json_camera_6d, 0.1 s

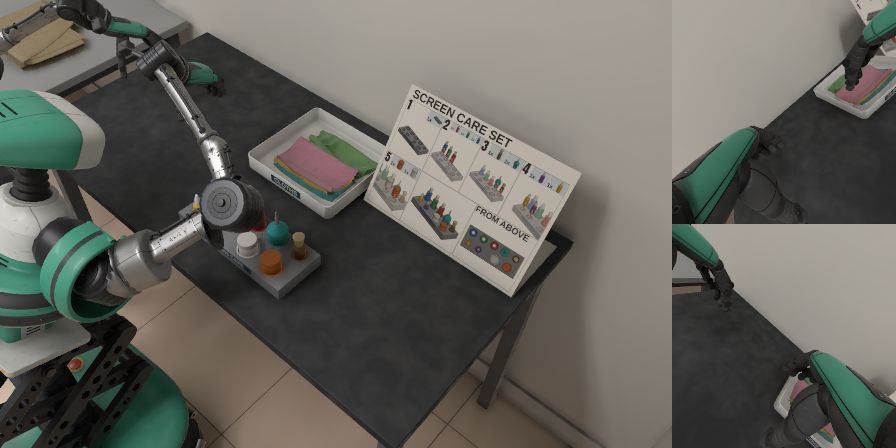R -317 -275 1441, -6 60 80, 50 -68 54, 90, tips 15 -6 124, 21 99 126, 4 99 125, -13 100 122, -27 98 106. L -464 -383 1535, 8 70 71, -80 47 -37, 89, tips 14 5 124, 21 -99 125, 4 -99 125, -12 -100 122, -27 -96 106. Base. Camera 1124, 1 -66 -75
{"right": {"position": [-0.317, -0.275, 1.441], "rotation": [-0.866, -0.429, 0.258, 0.497, -0.677, 0.543], "gripper": 0.090, "thumb": [0.015, -0.006, 0.124], "index": [0.021, 0.099, 0.126], "middle": [0.004, 0.099, 0.125], "ring": [-0.013, 0.100, 0.122], "little": [-0.027, 0.098, 0.106]}, "left": {"position": [-0.464, -0.383, 1.535], "rotation": [0.592, 0.539, -0.599, -0.802, 0.468, -0.370], "gripper": 0.089, "thumb": [0.014, 0.005, 0.124], "index": [0.021, -0.099, 0.125], "middle": [0.004, -0.099, 0.125], "ring": [-0.012, -0.100, 0.122], "little": [-0.027, -0.096, 0.106]}, "base": [0.000, 0.000, 0.000]}

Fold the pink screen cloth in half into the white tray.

{"done": true}
